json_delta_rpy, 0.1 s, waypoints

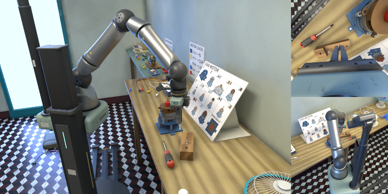R -69 -533 111, 0 0 -100, 100 -6 0, 7. Base. Camera -994 -691 610, 88 29 -38, 29 -96 -7

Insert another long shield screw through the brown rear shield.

{"arm": {"position": {"x": 11.4, "y": 15.4, "z": 9.3}, "rotation": {"roll": 0.1, "pitch": -0.3, "yaw": 13.1}, "grip": 0.00}, "base": {"forward": 0.4, "left": 0.1, "turn_left": 0.0}}
